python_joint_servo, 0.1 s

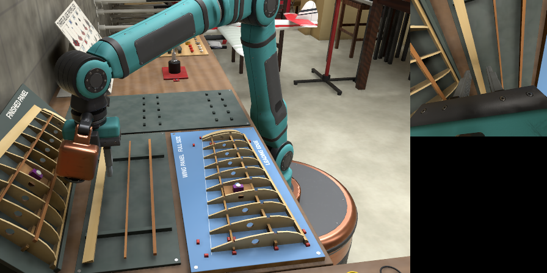R joints -37 12 90 0 78 -51, 634 426 58, 0 0 -100, -100 4 0, 35. Camera 536 1162 538, -16 -86 -49, -98 19 0
arm.servo_j([-0.638, 0.203, 1.570, 0.004, 1.364, -0.896])
arm.gripper.move(0.035)

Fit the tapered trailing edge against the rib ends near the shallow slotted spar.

arm.servo_j([-0.631, 0.216, 1.581, -0.001, 1.336, -0.902])
